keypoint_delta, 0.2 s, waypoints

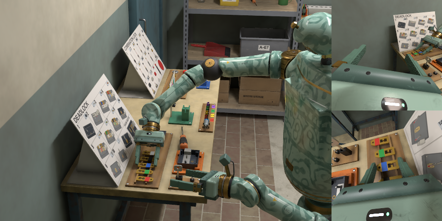R -79 943 1474, -12 65 -75, -99 -1 15, 60. L 45 787 1145, -91 7 41, 41 30 86, 110. Base. Camera 966, 0 44 90, 100 1 0

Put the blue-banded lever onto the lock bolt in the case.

R501493500490499501509499498 L500500500 B500500500
